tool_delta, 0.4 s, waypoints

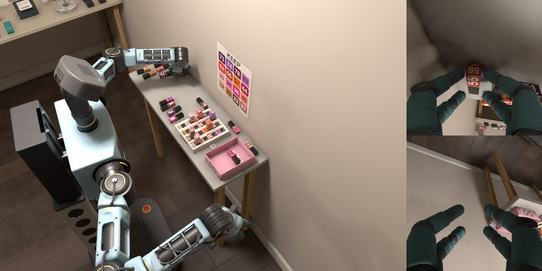R 60 1042 472, 28 88 37, -80 0 60, 27, tips 19 -22 131, 19 21 131, -19 21 131, -19 -21 131. L -176 1200 1404, -15 83 53, -87 14 -47, 26, tips 19 21 131, 19 -21 131, -19 -21 131, -19 21 131. Base. Camera 1228, -3 78 62, 100 4 0

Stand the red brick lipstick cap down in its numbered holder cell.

R501500500500500500501t500500500i500500500m500500500r500500500 L500504502498502523501t500500500i500500500m500500500r500499500 B500500500
